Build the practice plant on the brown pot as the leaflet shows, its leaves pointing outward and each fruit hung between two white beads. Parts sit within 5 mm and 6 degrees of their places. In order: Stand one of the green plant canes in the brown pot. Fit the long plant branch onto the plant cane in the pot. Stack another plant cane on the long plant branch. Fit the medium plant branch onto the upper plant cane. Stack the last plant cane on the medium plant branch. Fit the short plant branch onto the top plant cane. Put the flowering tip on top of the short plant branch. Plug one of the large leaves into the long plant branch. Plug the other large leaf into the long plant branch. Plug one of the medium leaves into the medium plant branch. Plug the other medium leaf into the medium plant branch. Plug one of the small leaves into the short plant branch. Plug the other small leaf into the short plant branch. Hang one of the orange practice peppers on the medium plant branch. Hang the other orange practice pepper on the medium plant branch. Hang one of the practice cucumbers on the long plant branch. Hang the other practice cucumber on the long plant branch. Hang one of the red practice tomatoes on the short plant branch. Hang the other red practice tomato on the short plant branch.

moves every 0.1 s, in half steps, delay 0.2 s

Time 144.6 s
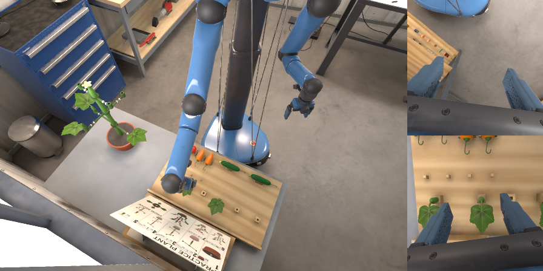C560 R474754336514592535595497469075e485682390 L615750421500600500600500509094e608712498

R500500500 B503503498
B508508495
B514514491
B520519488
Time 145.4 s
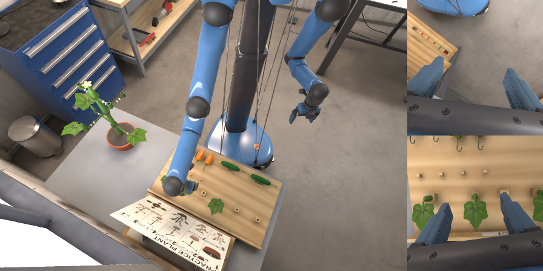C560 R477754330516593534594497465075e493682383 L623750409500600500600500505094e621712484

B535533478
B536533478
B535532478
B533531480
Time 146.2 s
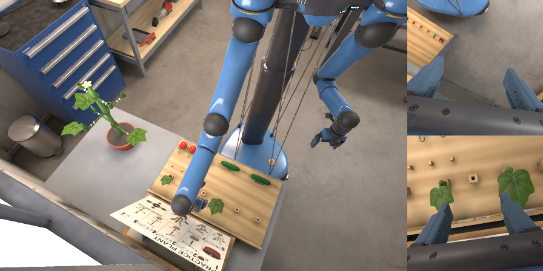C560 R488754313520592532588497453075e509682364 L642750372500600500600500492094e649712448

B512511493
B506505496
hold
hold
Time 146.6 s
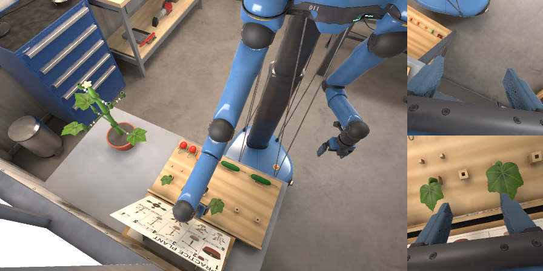C560 R490754308521592532587497451075e512682360 L646750364500600500599500489094e654712441

hold
hold
hold
hold
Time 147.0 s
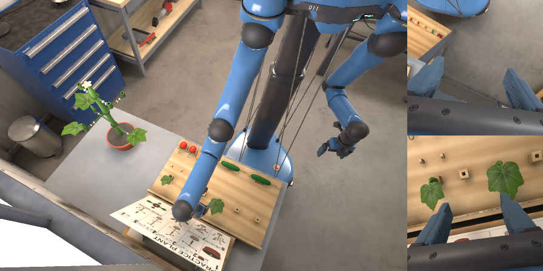C560 R489754309521593532587497451075e511682360 L645750364500600500599500489094e654712441

hold
hold
R503500503
R524510502500498500500
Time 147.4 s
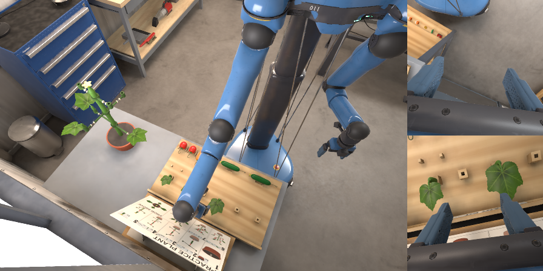C560 R489754309521592532587497451075e512682360 L645750364500600500599500489094e654712441

R548520502501494499500
R565528505504494499500
R568528505507496499500
R561526506508496500500
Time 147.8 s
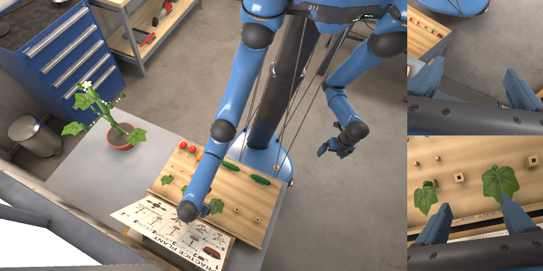C560 R496757309521592533588497453075e517686362 L645750364500600500599500489094e654712441

R546520506508496500500
R525512504506498500500
hold
R500500500
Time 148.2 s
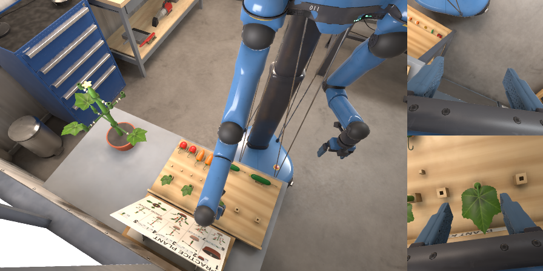C560 R508763311519590539590500456075e522686360 L645750364500600500599500489094e654712441

hold
R501502501
R503514506
R507528510
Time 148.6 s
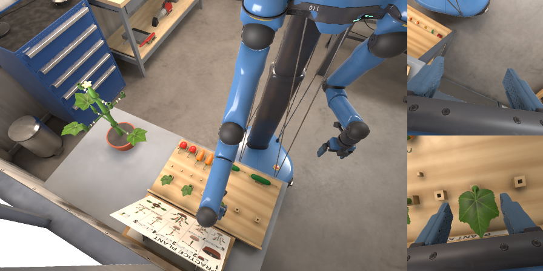C560 R509763311519590539590500456075e522686360 L645750364500600500599500489094e654712441

R508536514
R508538517
R507530513
R505518509
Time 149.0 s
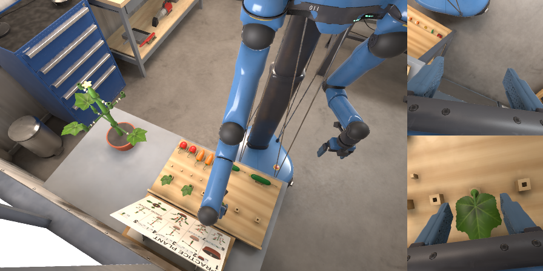C560 R510770314519590540590500456075e522687361 L645750364500600500599500489094e654712441

R501508504
hold
hold
R500500500499502499460
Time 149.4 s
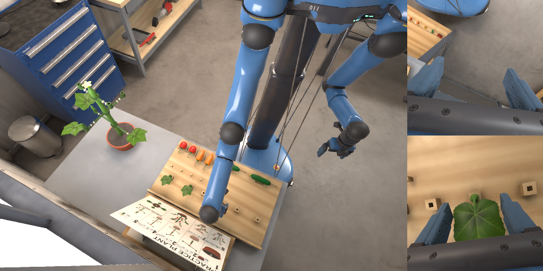C560 R511773315519590539590500456075e522688361 L645750364500600500599500489094e654712441

R500500500499502499460
R500500500500500500460
R500498500500500500460
R501498501500500500490
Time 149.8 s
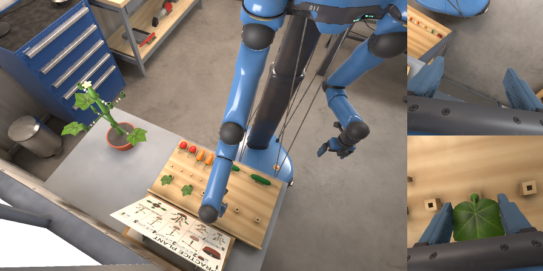C560 R511773315520590539589500455068e522688361 L645750364500600500599500489094e654712441

R500500500500500500490
R500500500500500500490
hold
hold
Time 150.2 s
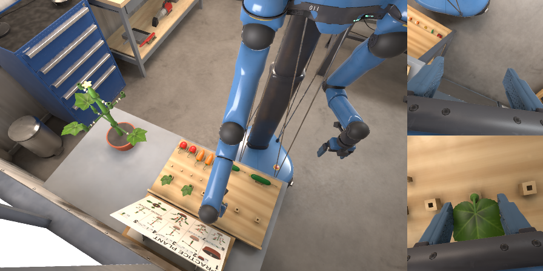C560 R511773315520590539589500455068e522688361 L645750364500600500599500489094e654712441

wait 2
R500490500
R500478500
R500466500
R499456501500502500500
